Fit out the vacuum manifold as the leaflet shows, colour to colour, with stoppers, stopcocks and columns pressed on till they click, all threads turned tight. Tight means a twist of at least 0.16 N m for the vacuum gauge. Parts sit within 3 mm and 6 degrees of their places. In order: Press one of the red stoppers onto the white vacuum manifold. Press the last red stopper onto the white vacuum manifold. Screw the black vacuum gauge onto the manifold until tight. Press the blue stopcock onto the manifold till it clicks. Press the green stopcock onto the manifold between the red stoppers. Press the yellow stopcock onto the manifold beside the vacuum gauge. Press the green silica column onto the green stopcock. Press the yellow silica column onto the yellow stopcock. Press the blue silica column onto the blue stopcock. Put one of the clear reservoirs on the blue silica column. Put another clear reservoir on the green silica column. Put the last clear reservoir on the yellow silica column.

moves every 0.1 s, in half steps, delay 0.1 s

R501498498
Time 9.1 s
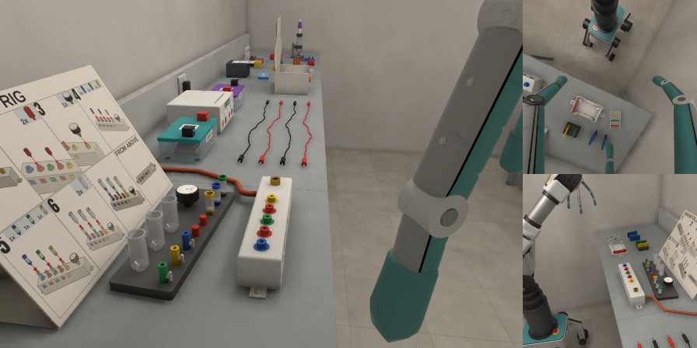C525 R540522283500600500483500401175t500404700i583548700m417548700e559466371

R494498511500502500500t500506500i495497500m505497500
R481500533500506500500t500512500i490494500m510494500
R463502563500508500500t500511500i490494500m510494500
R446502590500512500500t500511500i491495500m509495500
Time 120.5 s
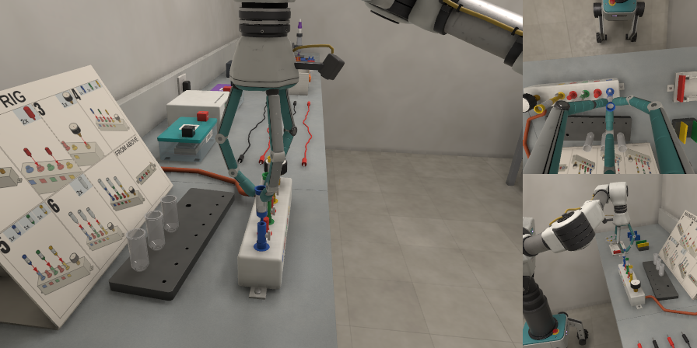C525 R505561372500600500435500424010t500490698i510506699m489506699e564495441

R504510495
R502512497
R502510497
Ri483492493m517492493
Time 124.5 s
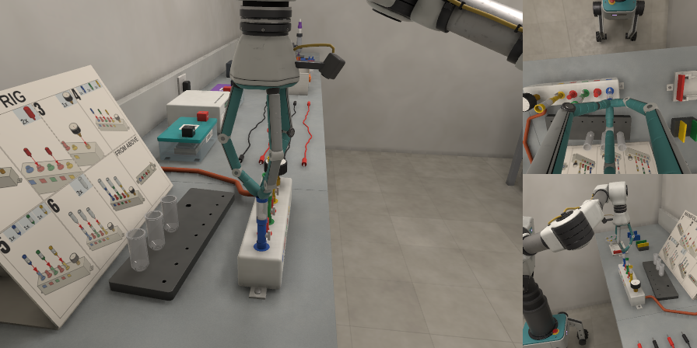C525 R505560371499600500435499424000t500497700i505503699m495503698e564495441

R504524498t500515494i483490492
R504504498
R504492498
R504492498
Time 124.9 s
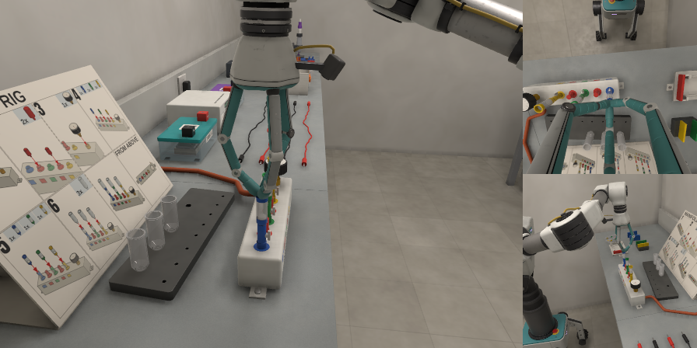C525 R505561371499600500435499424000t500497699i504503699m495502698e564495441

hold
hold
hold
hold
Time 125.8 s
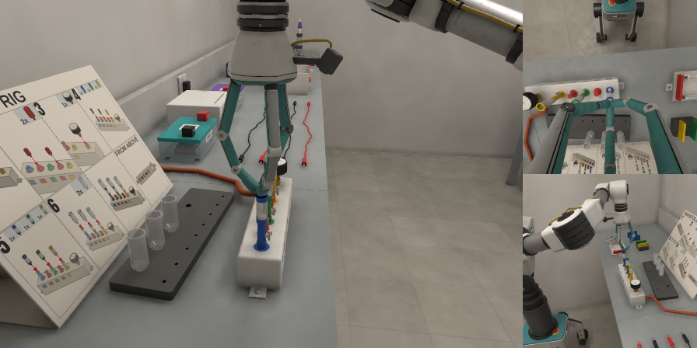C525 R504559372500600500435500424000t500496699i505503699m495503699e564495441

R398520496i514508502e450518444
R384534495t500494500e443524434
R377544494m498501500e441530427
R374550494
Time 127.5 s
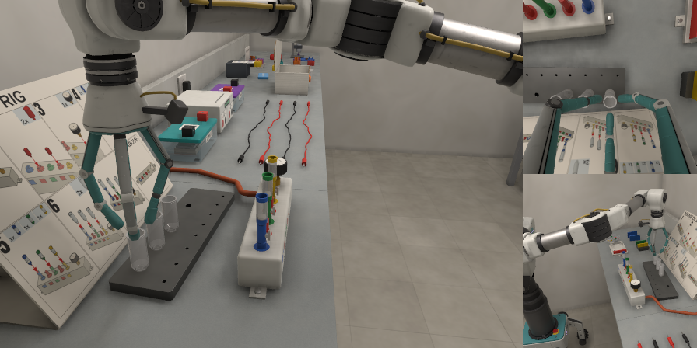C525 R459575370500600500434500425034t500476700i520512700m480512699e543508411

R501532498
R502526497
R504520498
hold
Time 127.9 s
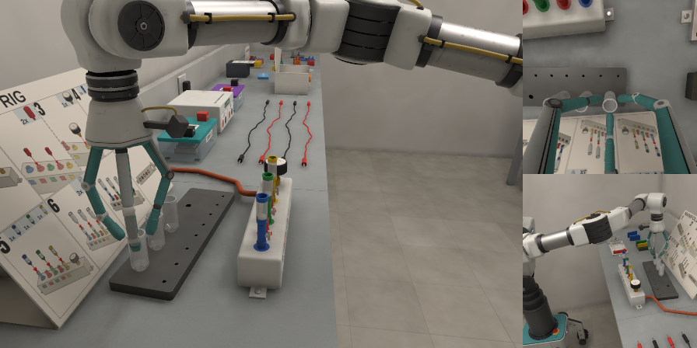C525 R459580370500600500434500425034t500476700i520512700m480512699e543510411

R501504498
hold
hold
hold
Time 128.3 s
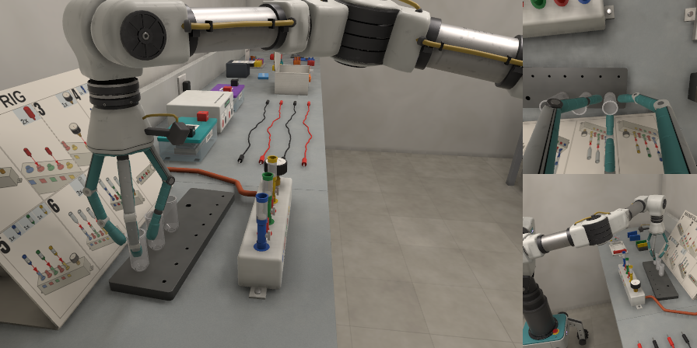C525 R459582370500600500434500425034t500476700i520512700m480512699e542510411

Rt500505500i495497500m504498500
R502494497
Rt500505500i495497500m504498500
R504490498i497498499
R504476498t500507498i491495497m508495497
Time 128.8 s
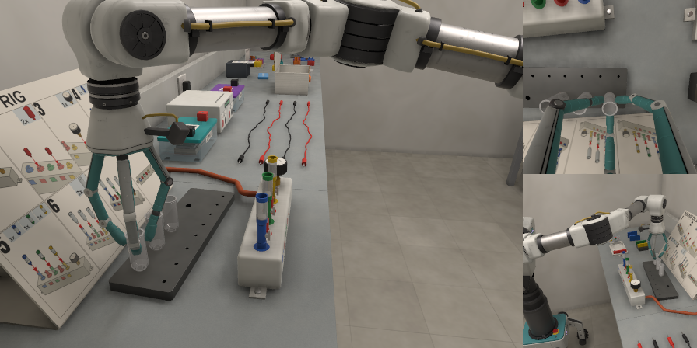C525 R459581370500600500434500425025t500481700i516509700m483510699e542510411

R507454498t500512496i485491494m515491495
R521424499
R541400500m514492495e519450521
R568386501i486492495e532436541
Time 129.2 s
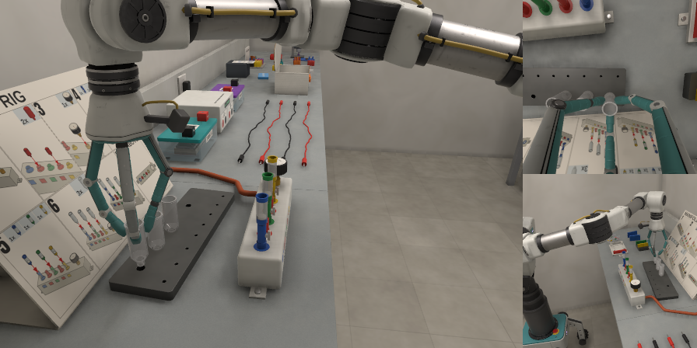C525 R460576370500600500434500425021t500484699i514508699m485509699e543508412

R591384501
R607392501m513491495
R618400502t500511496i485492494
R628412503t500512496i483491494m515490494e558450572
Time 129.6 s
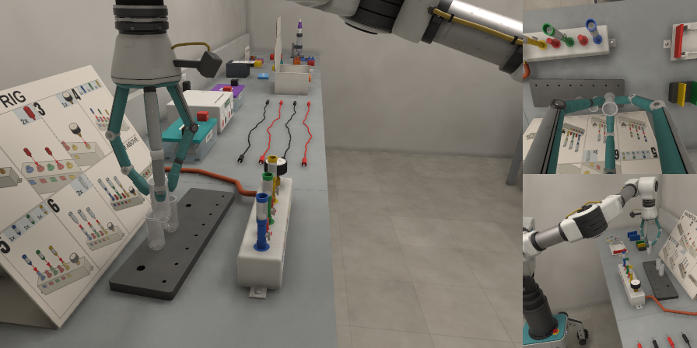C525 R472558371499600500434499425020t500484699i514508699m485509699e550497420

R634422502e563456571
R632442501e562466567
R622462500e555476559
R595492499
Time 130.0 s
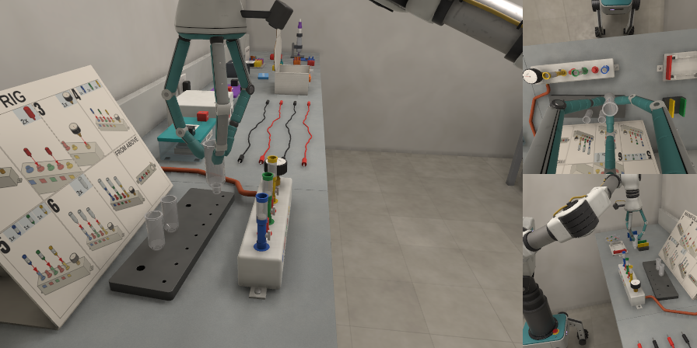C525 R492546371499600500434499425020t500484698i514508699m485509699e560489432

R564512500
R537516499
hold
hold
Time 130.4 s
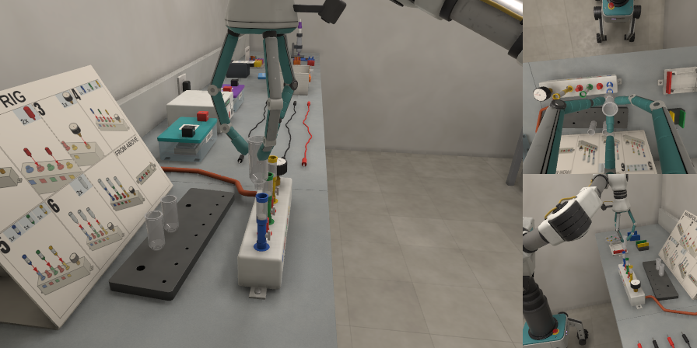C525 R504546372499600500434499425020t500484698i514508699m485509699e566488439

hold
R502498497
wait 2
R502502494
R502506494
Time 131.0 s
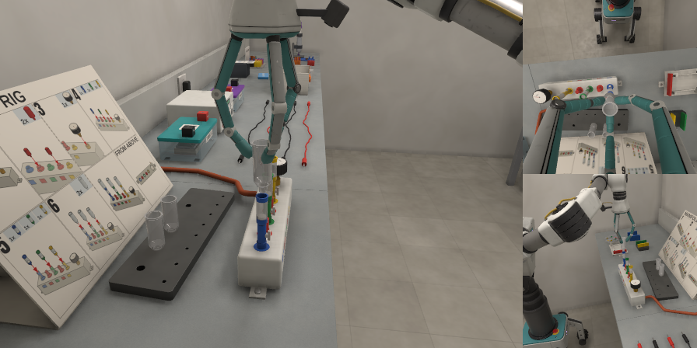C525 R505546372500600500434500425020t500484698i514508699m485509699e566489439

R502508494
R502510497
R502510497
R502512497
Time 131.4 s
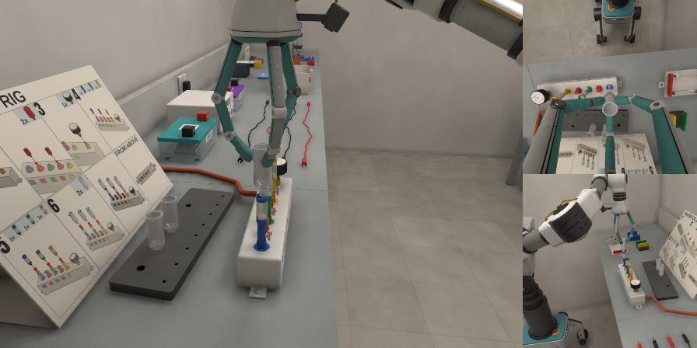C525 R505548371500600500434500425020t500484698i514508699m485509699e565489439

R504512498
R506512499
R504508501
R503504500
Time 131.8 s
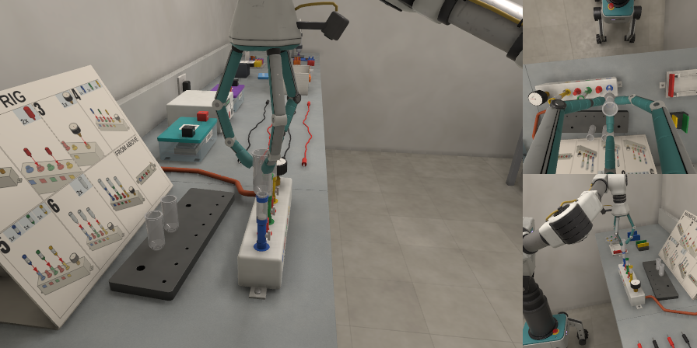C525 R505550371500600500434500425020t500484698i514508699m485509699e565491440

Rt500509498i486493495m513491495
Rt500507498i489494496m511493496
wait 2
Rt500504499i494497498m505496498
Rt500501500i499500500m500499500
Rt500499500i501500500m499500500
Rt500498500i501501500m499501500
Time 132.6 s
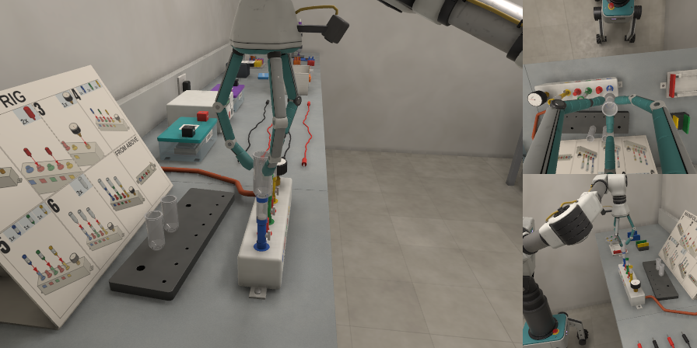C525 R505550371500600500434500425023t500483699i515509699m484510699e565491440

Rt500498500i502501500m499501500
Rt500497500i502501500m498501500
Rt500494500i506503500m495503500
Rt500494500i506503500
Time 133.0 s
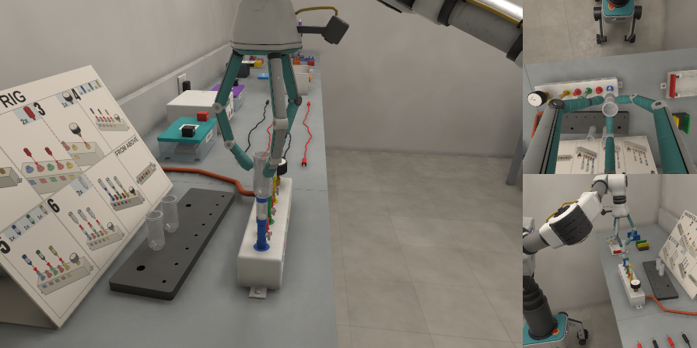C525 R505551371500600500434500425027t500480699i517510699m482511699e565491440

hold
Rm498501500
R502496497
R502494497
R500480497
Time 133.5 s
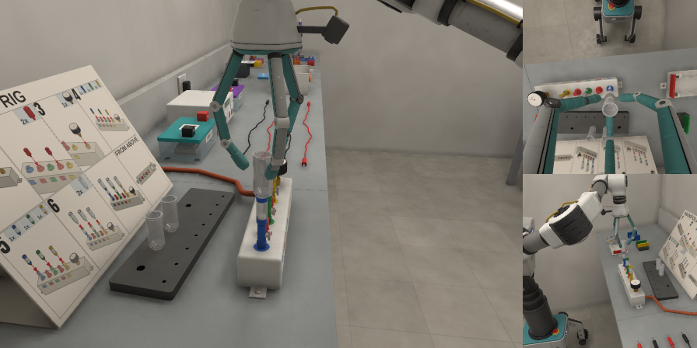C525 R505551371500600500434500425039t500474699i523513699m477513699e565491440

R498460499
R486446502
R472444506
R446462513e481492472
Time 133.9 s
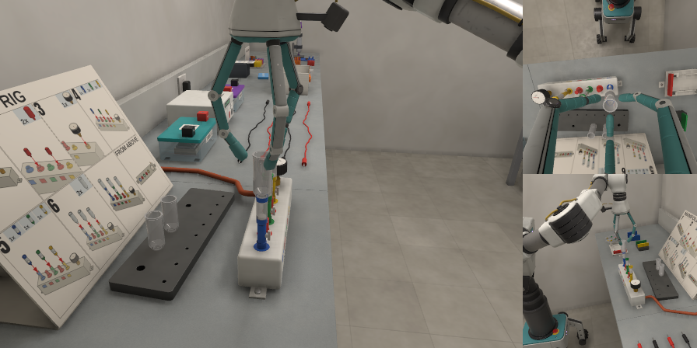C525 R504545372500600500434500425040t500474699i523513699m477514699e565488438

R420494520e469508468
R400530525e459524465
R389562530e452542461
R388584531e449556464
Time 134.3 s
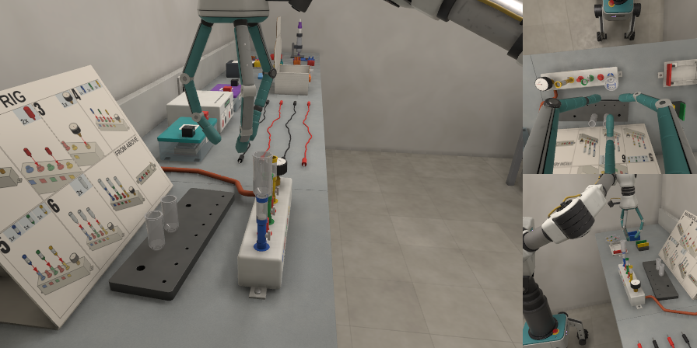C525 R494543375500600500434500425040t500474699i523513699m477514699e562489434

R391594531e447560460
R395602529e451560459
R401606528
R413602523
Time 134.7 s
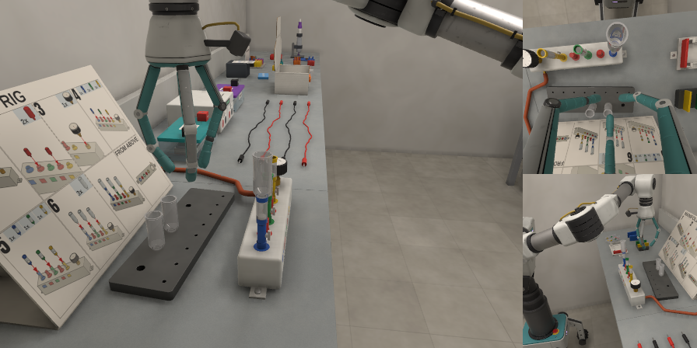C525 R476558380501600500434500425040t500474699i523513699m477514699e554497428

R429588518
R452562513
R475536506
R490516503502498501500
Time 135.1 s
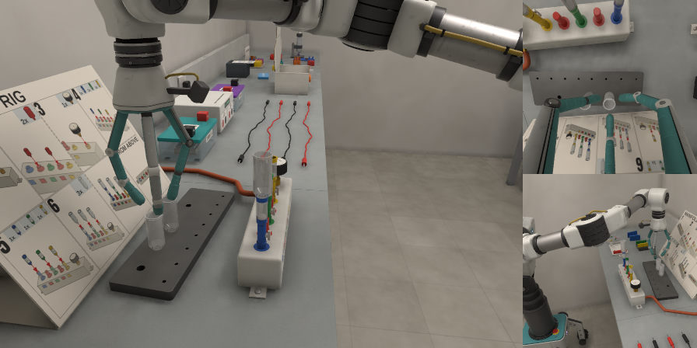C525 R463573383501600500434500425040t500474699i523513699m477514699e547506421

R500504500
hold
hold
R501510498t500502500i498499500m502499500
R501522498i496498499m504498499
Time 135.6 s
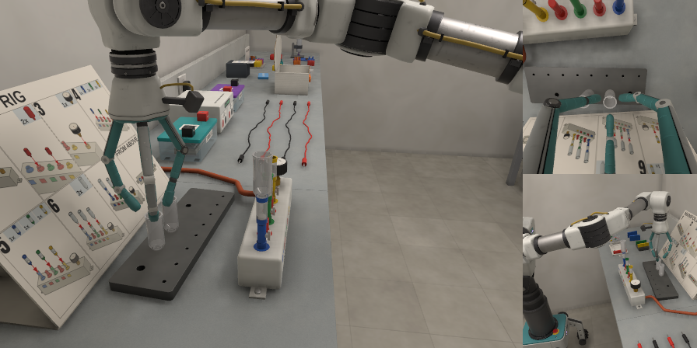C525 R462575384500600500435500424040t500474699i523513699m477514699e547507421

R501530498t500507498i490494497m509494497
R501530498t500501500i499499500m501499500
R502524497t500498501i503502502
R502518497i505503502m496502502
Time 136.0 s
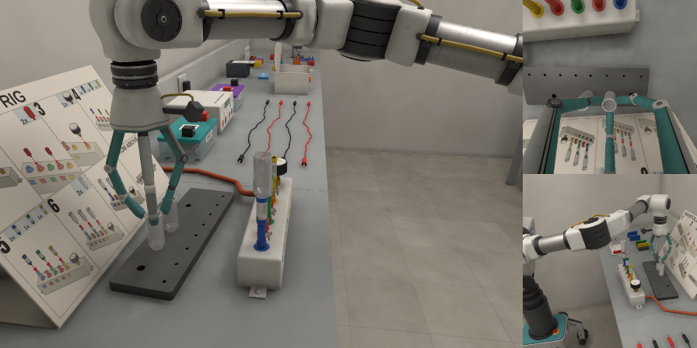C525 R462579384500600500435500424026t500479698i516509698m483510697e546510421

R502510497
hold
hold
hold
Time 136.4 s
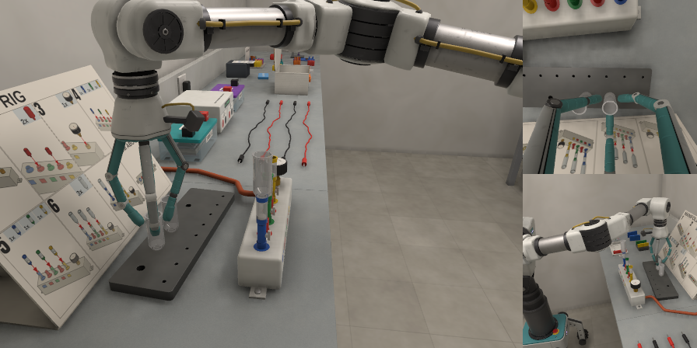C525 R462582384500600500435500424035t500476699i521512700m479512699e546511422

Rt500503500i497498500m502499500
R504496498t500505500i495497500m504498500
R504494498t500505500i495497500m504498500
R502490497t500504500i496498500m504498500
R502474497t500504499i495497498m505497499
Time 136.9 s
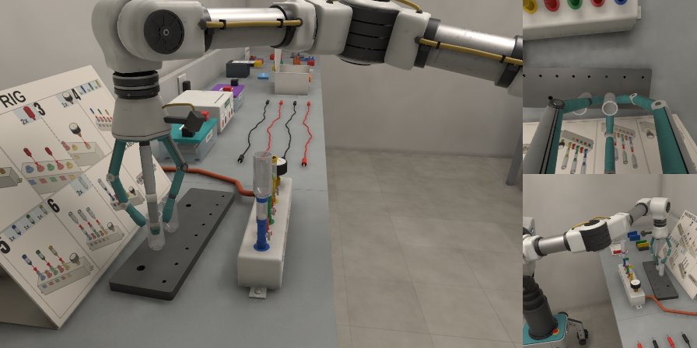C525 R462581384500600500435500424025t500481700i516509700m483510699e546511422

R507456498t500509497i488493495m511494496e502478494
R521424499t500513495i483490493m517490493e513460506
R542400502e522450520
R565386506e539444541
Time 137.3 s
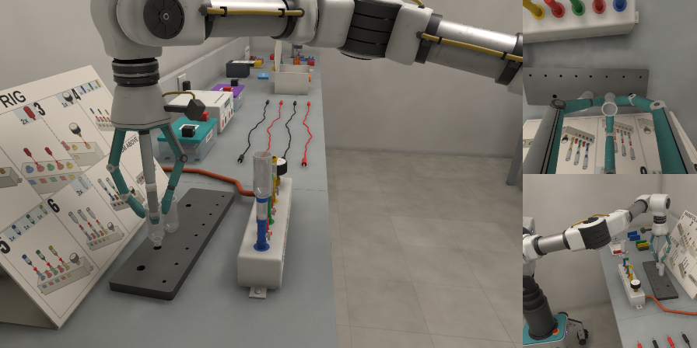C525 R463576384500600500435500424021t500483699i514508699m485509699e547508422

R587384510i484490494e550442556
R605392512
R617400511
R625410513
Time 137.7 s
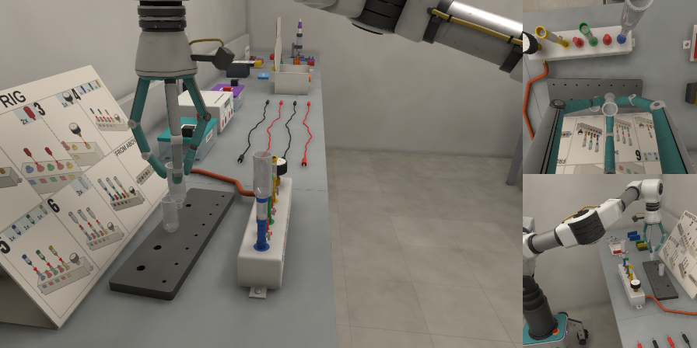C525 R474559385499600500435500424020t500484698i514508699m485509699e555498430

R630422514
R630440514e575474570
R622462513e571482565
R595490509
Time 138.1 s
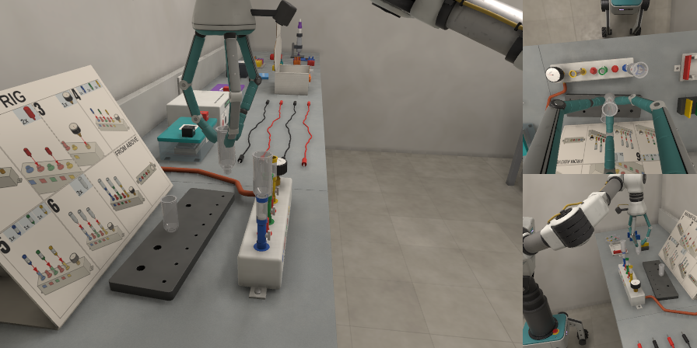C525 R496545388499600500435500424020t500484698i514508699m485509699e569491445

R565512506
R534516502
R517512498t500511497m517491494
hold
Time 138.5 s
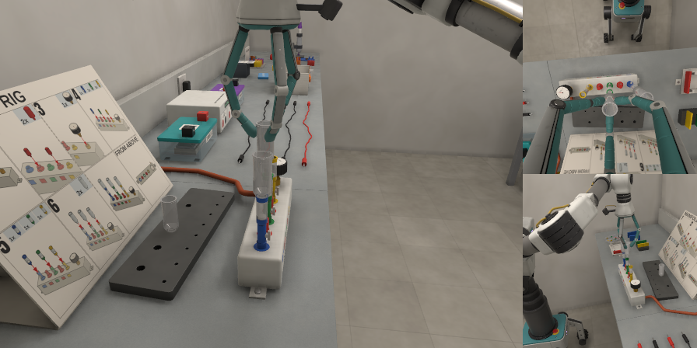C525 R506546389500600500435500424020t500484698i514508699m485509699e574492449

hold
hold
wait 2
R502502497
R502506497
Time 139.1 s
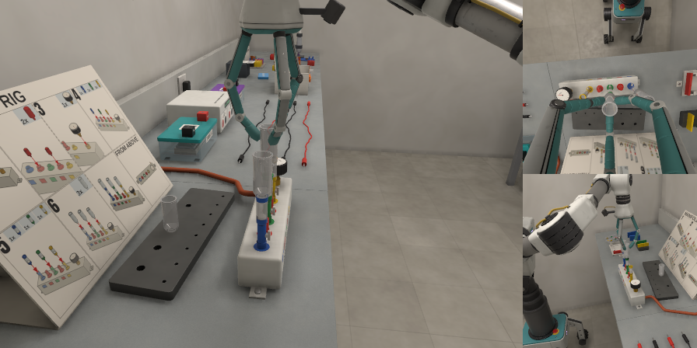C525 R507546389500600500435500424020t500484698i514508699m485508699e574492449

R502510497
R502512497
R502512497
R502512497
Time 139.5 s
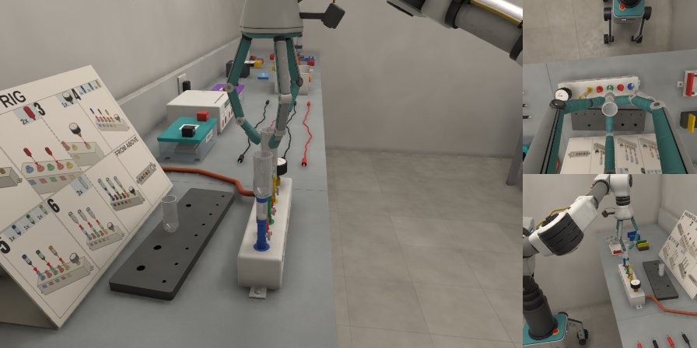C525 R507548389500600500435500424020t500484698i514508699m485508699e574493449

R502512497i485489494m517492493
R504510498
hold
hold
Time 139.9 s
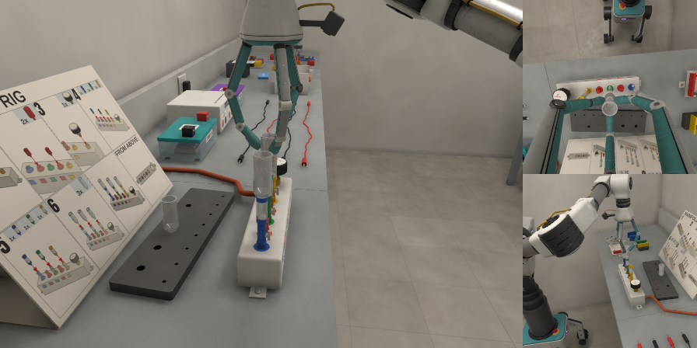C525 R507550389500600500435500424020t500483699i515507699m486509698e574494450

hold
Rt500509497i487493495m512493496
Rt500503499i496498499m504498499
Rt500499500i501500500m499500500
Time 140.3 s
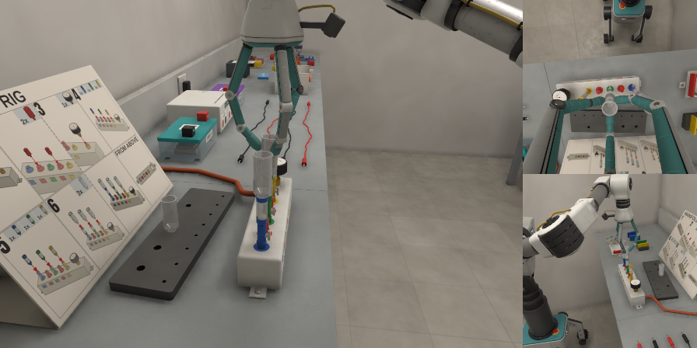C525 R507551389500600500435500424020t500483699i515507699m486509698e574494450

Rt500499500i501500500m499500500
Rt500498500i502500500m499501500
Rt500498500i502501500m499501500
Rt500494500i506504500m495503500
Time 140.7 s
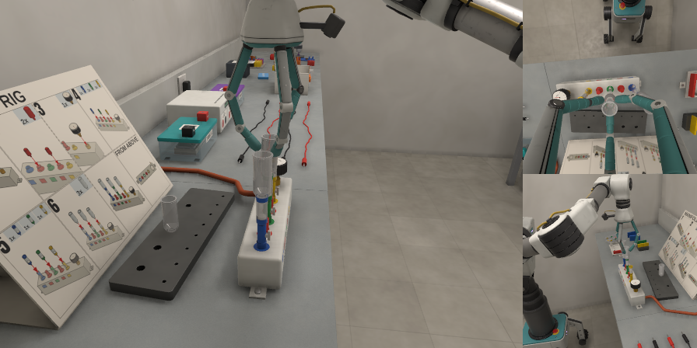C525 R507551389500600500435500424025t500481699i517508699m484510699e574494450

hold
Rt500496500i504503500m496502500
Rt500498501m498501501
hold
R502494497i500501500
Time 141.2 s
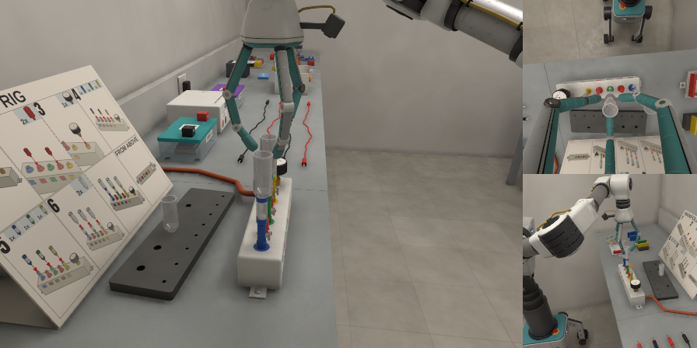C525 R507551389500600500435500424039t500474699i523512699m478513699e574494450

R501488496m499500500
R500472497
R493454499
R480446502
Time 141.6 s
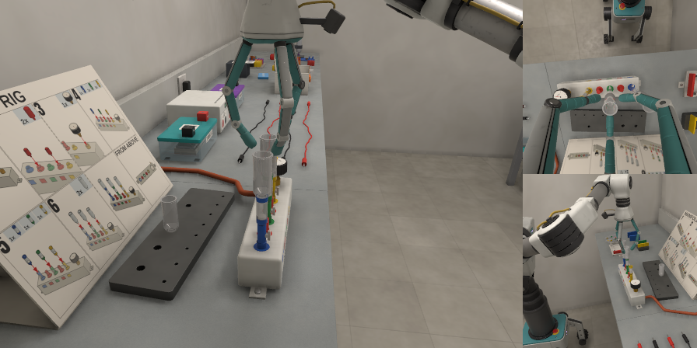C525 R507549389500600500435500424040t500474700i523513699m477514700e574493450

R462450506
R436478510500502500500e469494468
R415512514
R399548517
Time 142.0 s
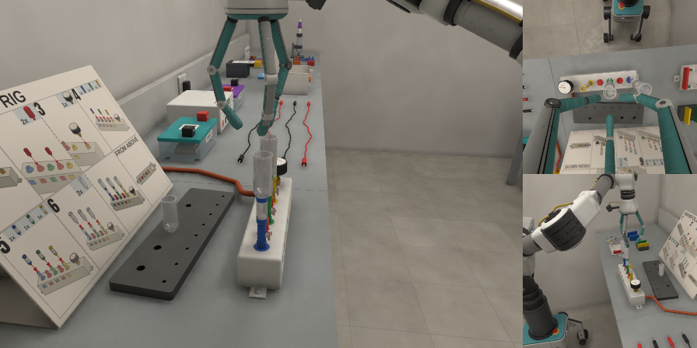C525 R500542391500600500434500424040t500474700i523513699m477514700e571491446

R393574519
R393590519e446548462
R394600518
R399604517
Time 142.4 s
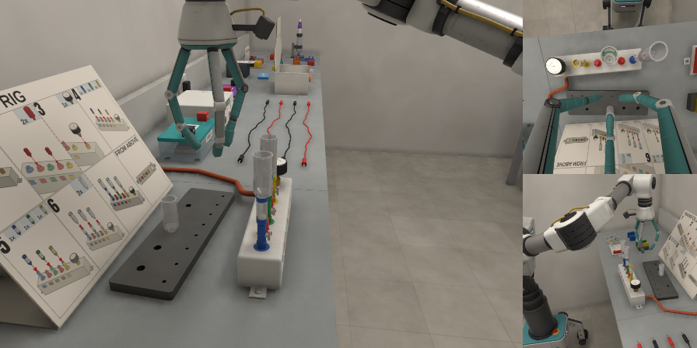C525 R483554394501600500434500425040t500474700i523513699m477514700e563496440

R406604515
R420594513
R438574510
R462546506
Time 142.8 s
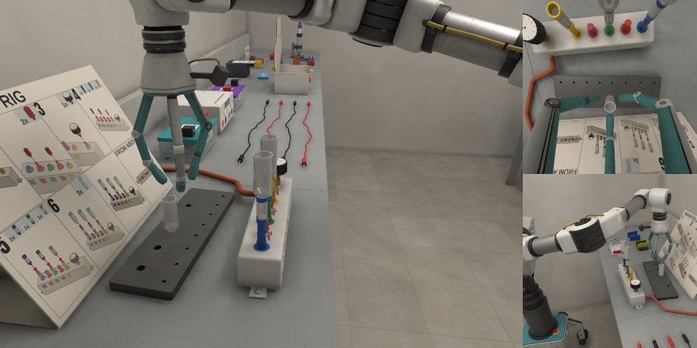C525 R467572397501600500434501425040t500474700i523513699m477514700e553506431

hold
hold
R500498497500500503500
hold
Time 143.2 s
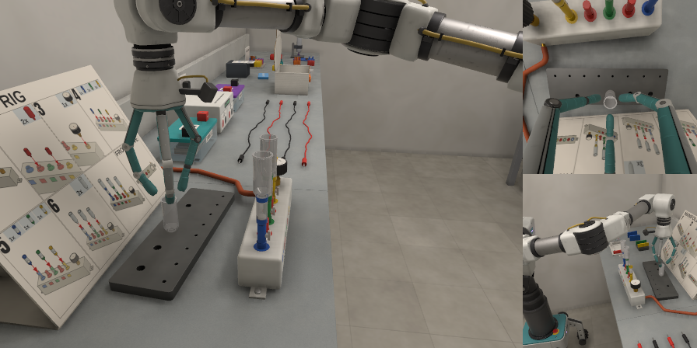C525 R465575397501600500434500425040t500474700i523513699m477514700e551508430

hold
R501510498t500502500i498499500m502498500
R501522498t500505499i495497499m505497499e496510499
R502532497t500502500i499499500m502499500e496512499
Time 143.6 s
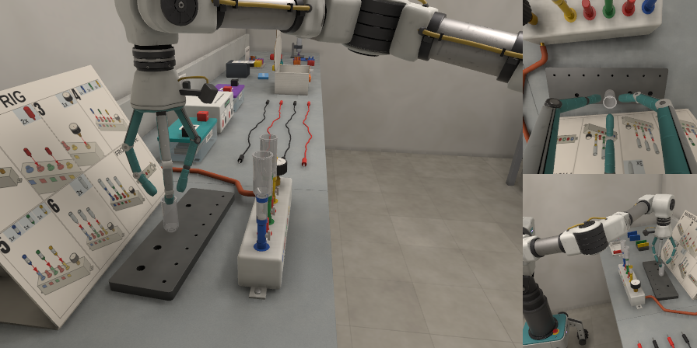C525 R464576397500600500434500425035t500476699i521512699m479512699e551509430

R502532497
R502524497i501501501
R502518497
hold
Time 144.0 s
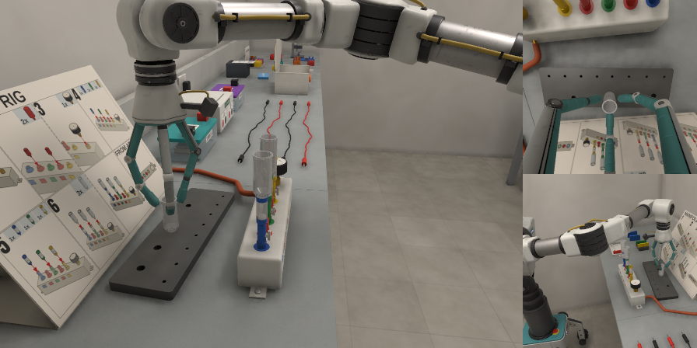C525 R465580397500600500434500425035t500477700i521512700m480512699e551510431

R501504498
hold
hold
Rt500505500i495497500m504498500
R501496498
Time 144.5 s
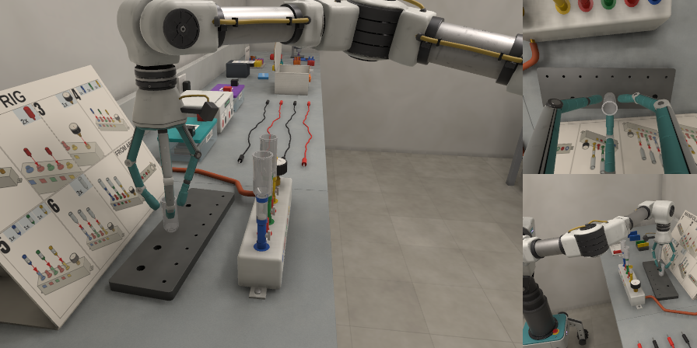C525 R464582397500600500434500425034t500477700i520512700m480512699e551511431

R502494497t500505500i495497500m504497500
R502490497t500503499i497498499m502498499
R504474498t500508498i491495497m509495497
R507456498t500512496i485491494m515492495
